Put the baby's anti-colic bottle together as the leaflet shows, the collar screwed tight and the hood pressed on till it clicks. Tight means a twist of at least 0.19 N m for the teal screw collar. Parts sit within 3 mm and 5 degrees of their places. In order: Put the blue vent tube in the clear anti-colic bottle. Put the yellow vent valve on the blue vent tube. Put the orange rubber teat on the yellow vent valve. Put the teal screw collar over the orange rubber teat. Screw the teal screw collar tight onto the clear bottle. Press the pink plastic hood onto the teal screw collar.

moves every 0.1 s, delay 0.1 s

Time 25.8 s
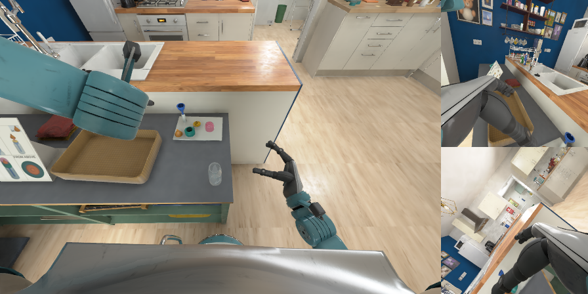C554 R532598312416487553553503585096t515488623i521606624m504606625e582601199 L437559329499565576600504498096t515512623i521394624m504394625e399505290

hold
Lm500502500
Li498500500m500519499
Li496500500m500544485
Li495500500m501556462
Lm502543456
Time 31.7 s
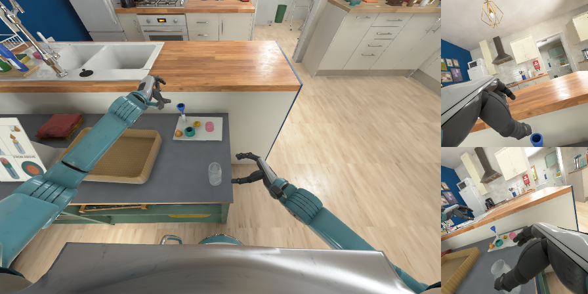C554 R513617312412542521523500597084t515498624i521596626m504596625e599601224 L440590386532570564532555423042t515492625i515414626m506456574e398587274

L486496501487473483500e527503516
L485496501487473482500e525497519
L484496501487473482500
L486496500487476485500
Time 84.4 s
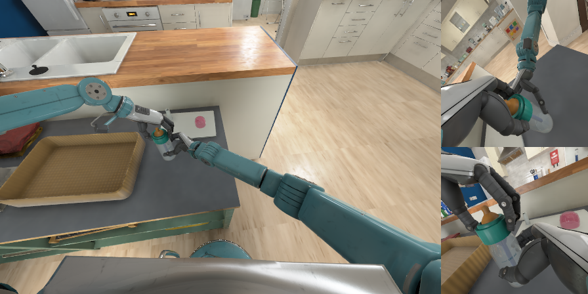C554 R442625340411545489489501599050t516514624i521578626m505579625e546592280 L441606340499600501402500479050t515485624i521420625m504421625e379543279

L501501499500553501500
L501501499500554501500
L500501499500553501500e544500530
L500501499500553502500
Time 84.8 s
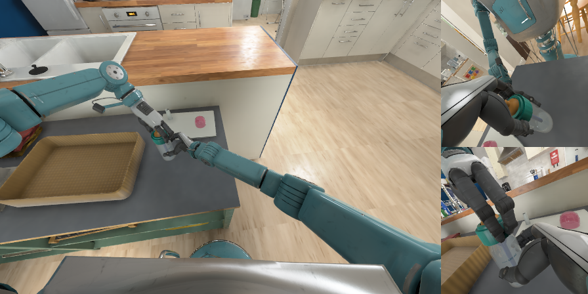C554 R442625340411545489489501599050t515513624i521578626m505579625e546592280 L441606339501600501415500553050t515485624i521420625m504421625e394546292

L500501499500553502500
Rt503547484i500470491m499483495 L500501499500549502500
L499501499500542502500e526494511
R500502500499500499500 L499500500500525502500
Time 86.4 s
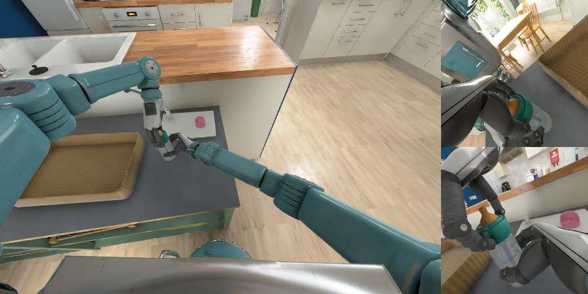C554 R442625339411545489488502599050t515513624i522578626m504578625e545592280 L441607339500600501481499598057t516489625i521417625m504419625e411545301

L501500501501448499500t499504500i500498500
L500499501500447499500
L500500501500447499500t500499500e457497469
Rt505547484 L500500501501448499500
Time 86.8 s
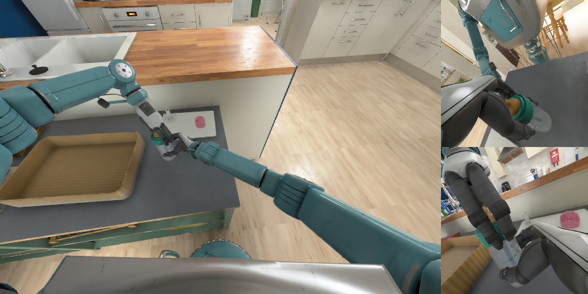C554 R442625340412545489488502599050t515513624i522578626m504578625e546592280 L441607339498600501414498552067t515495625i521413625m504413625e394546292

L500500501501448499500t500499500
L499500501501449498500e471490469
L499500500501454498500
L500500500501460499500
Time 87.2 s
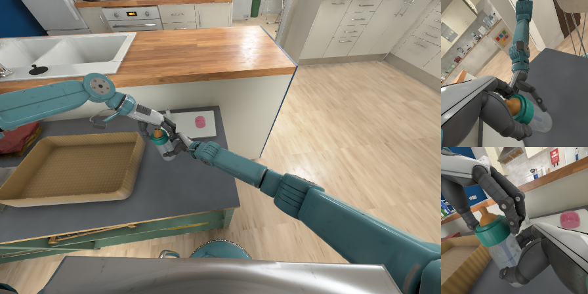C554 R442625339412545489488502599050t515513624i522578626m504578625e546592280 L441607340498600500403498477066t515494625i521413625m504413625e380543279

L500500500500464499500
L500500500500465499500
L501500500500465499500e496510493
L500500500500464500500e499520496
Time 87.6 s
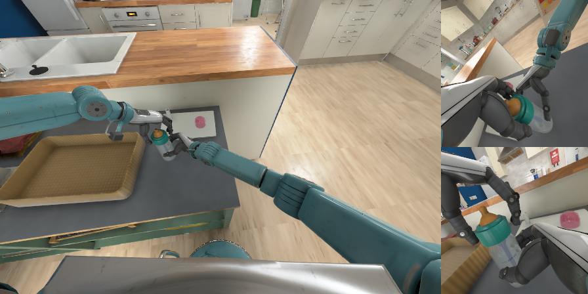C554 R442625340412545489488502599050t515513624i522578626m504578625e546592280 L440607340499600500430499428066t515494625i521413625m504413625e375539273

L499500501501458500500
L499500501501452500500
L499500501501449500500
L499500501501448500500
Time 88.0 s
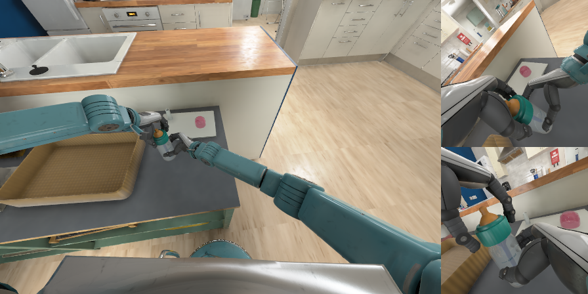C554 R442625340412545489488502599050t515513624i522578626m504578625e546592280 L440607340500600500484500401066t515494625i521413625m504413625e377546274

L500500501501451500500
L500500500500458500500e529505528
L500500499500475501500
hold
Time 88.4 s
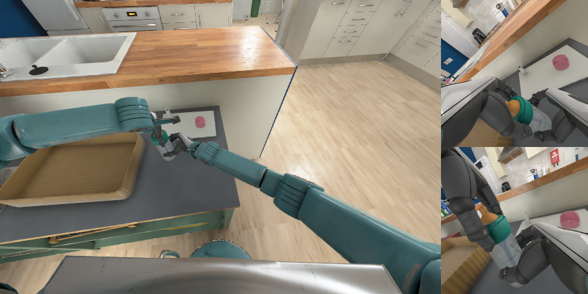C554 R442625339412545489488502599050t515513624i522578626m504578625e546592280 L440607340501600501552501415066t515494625i521413625m504413625e387551285

hold
L500501501499500500500
hold
hold
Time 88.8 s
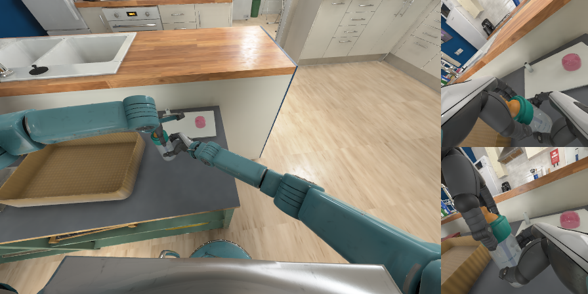C554 R442625339412545489488502599050t515513624i522578626m504578625e546592280 L440606339500600501559501419066t515494625i521413625m504413625e389551287

L500500500500501500500t500498500i500503500m500503501
Lt500493500i500508500m500508501
L499500500500501500500t500489500i500511500m500510500
Lt500497500i500502500m500501500
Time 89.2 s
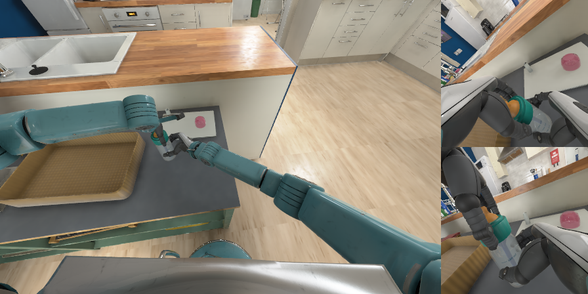C554 R442625339412545489488502599050t515513624i522578626m504578625e546592280 L440606340500600501558501419061t515492625i521416625m504416626e389551287

Lt500490499i500504500m500500499
Lt501481498i499509499m500502499
Lt501475496i499514498m500506498
L500500501500502500500i499514498
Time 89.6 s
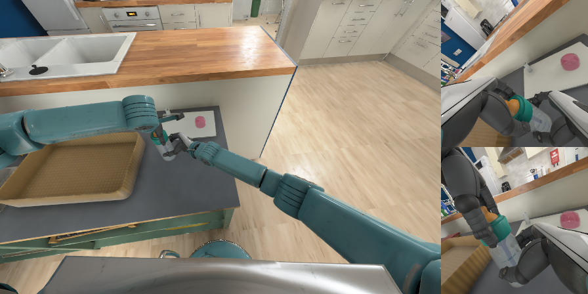C554 R442625340412545489488502599050t516513624i522578626m504578625e545592280 L440606339500600501558501418053t515487624i521420625m504420625e389551287

L500501501500515500500t502473494i499519496m501510498
L500501501500531501500
R500502500 L499501500500543501500e473489474
L500501500500550500500i500518497
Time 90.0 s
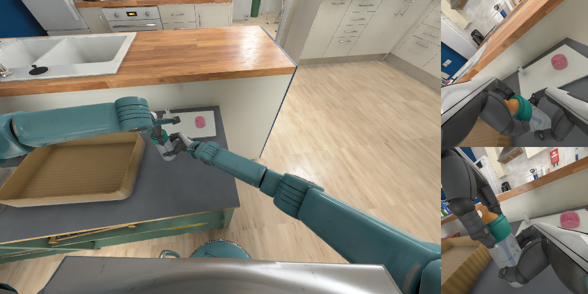C554 R442625340412545489488502599050t516513624i522578626m504578625e545592280 L440607340499600500538501407051t516487624i521421625m504422625e385550283

L500501500500552500500
L500501500499551500500e485486482
L501501500499545499500e492479492
L500501501500539499500e498479500
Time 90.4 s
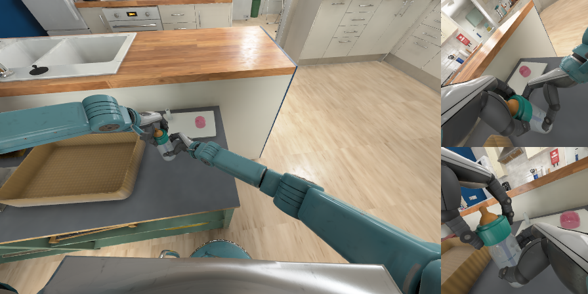C554 R442625340412545489488502599050t516513624i522578626m504578625e545592280 L440607340498600500466499406050t516487624i522422625m504422625e376545273

L499501501500536499500
L500500501500535500500
L500501500500534500500
L501501500500536500500
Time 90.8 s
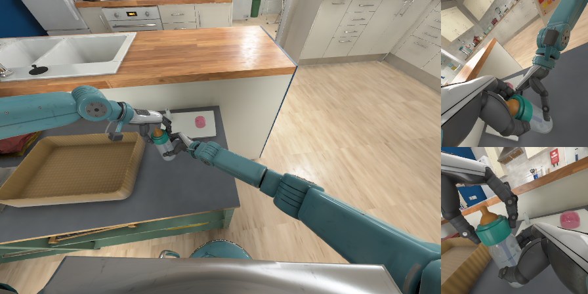C554 R442625340412545489489502599050t516513624i522578626m504578625e545592280 L440607340499600501421500438050t516487624i522422625m504422625e376539274

L501501500499542500500
L501501500499549501500
L501501499499552501500e531508532
L501501499499553500500
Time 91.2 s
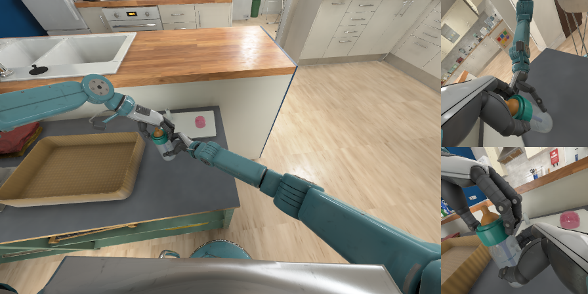C554 R442625340412545489489502599050t516513624i522578626m504578625e545592280 L441607340499600501400499495050t517487624i522421625m504422625e382544281

L500501499499553501500
L500501499500553501500t500473495e545500532
L500501499500553502500
L500501499500553502500
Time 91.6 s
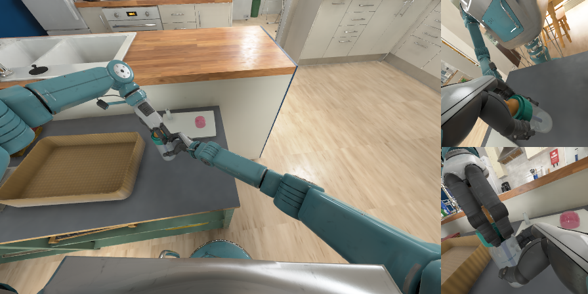C554 R442625340412545489489502599050t516513624i522577626m504578625e546592280 L441607339501600501419500559050t517487624i522422625m504422625e398545295

L500501500500549502500
L500500500500543502500e528495512
L500500500500527502500
L500500500500511502500
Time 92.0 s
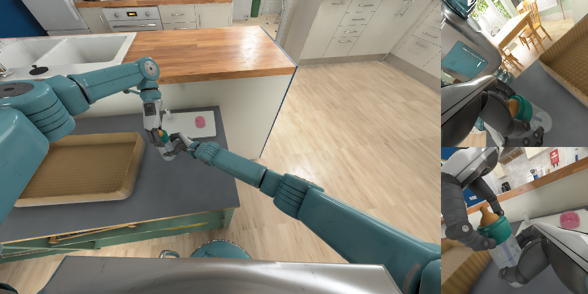C554 R442625340411545489489502599050t516513624i522577626m504578625e545592280 L441607339501600501487500599050t516487624i522422625m504422625e413545302

hold
hold
hold
L500500500501501500500t499484498i499510499m500504500
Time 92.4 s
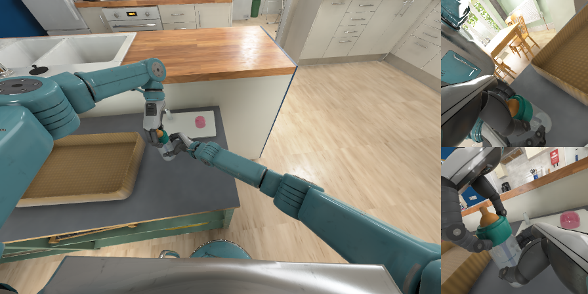C554 R442625340411545489489502599050t516513624i522577626m504578625e545592280 L440607339500600500497500600050t516487624i522422625m504422625e415544303

Lt500499500i500501500m500501500
Lt500501500i500499500m500499500
L501500501500498500500t500501500i500498500m500498500
L501500501500484500500t500501500i500498500m500497500
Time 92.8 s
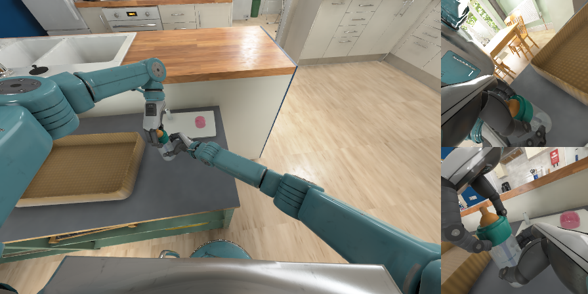C554 R442625340412545489489502599050t516513624i522577626m504578625e545592280 L440607339500600500497499600054t517489625i522420625m504421625e415544303

L500501500500467500500t500502500i500498500m500497500
L499501500501455500500t499507500i500493500m500493500e470502489
L500500501501450500500t499505499
L500500501500448499500t499503500i499495500
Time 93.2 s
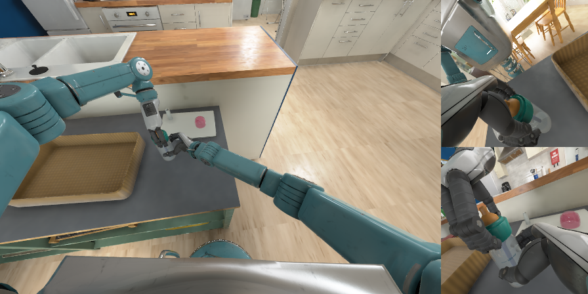C554 R442625340412545489488502599050t516513624i522577626m504578625e545592280 L441607339499600501449498586063t516493625i522415625m504416625e408545300

L500500501500448499500t499500500i499499500e456499472
L500500501501448499500
L500500501501447499500
Ri498469491m501483496 L499500501501447498500t500499500e465492468
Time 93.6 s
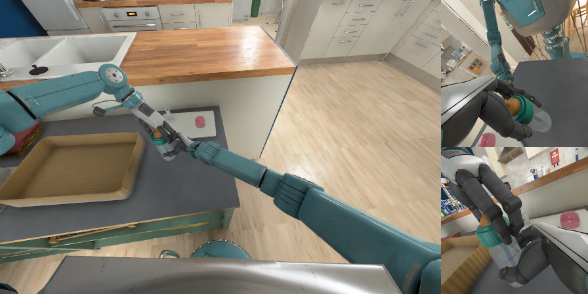C554 R442625340412545489488502599050t516513624i522577626m504578625e545592280 L441607339498600501403498525067t515495625i521413625m504413625e390545289

L499500501501449498500
L500500500501455499500
L500500500500461499500
L500500500500464499500
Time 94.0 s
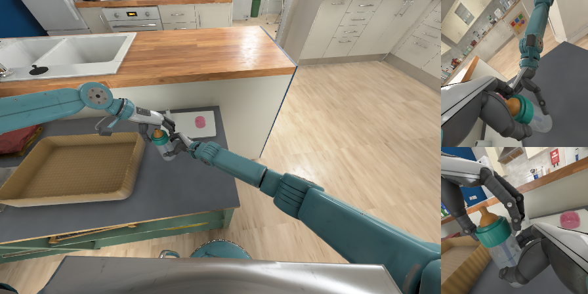C554 R442625340412545489488502599050t516513624i522577626m505578625e545592280 L441607340498600500410499455066t515494624i521413625m504413625e378541277

L500500500500466499500
L500500500500467499500e496505494
L500500500500466499500e498517495
L499501500501459500500
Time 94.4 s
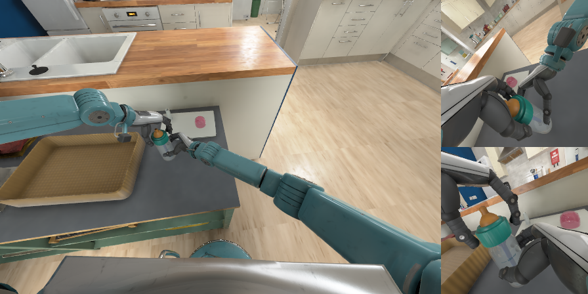C554 R442625340412545489488502599050t516513624i522577626m505578625e545592280 L441607339499600500443499418066t515494624i521413625m504413625e375540273

L499500501501453500500
L500499502501449500500
L499500502501448500500
L499500501501451500500
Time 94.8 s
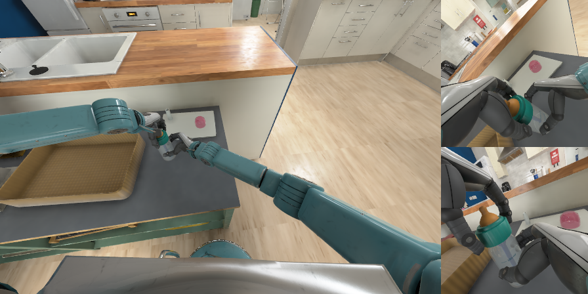C554 R442625340412545489488502599050t516513624i522577626m505578625e545592280 L440607340500600500510500400066t515494624i521413625m504413625e378547277

L500500500500456500500e529507528
L500500499500471501500
hold
L499501500499498501500
